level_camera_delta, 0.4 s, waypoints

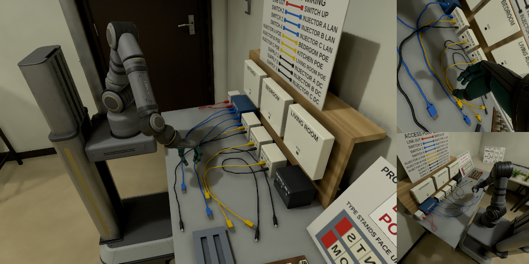R -70 604 671, 6 99 -12, 93 -1 37, 20, tips 13 23 105, 20 55 105, 5 56 105. Base. Camera 1455, -4 58 82, 100 7 0

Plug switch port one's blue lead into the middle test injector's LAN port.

R465534438500536500501t500500500i500500500m500500500 B500500500
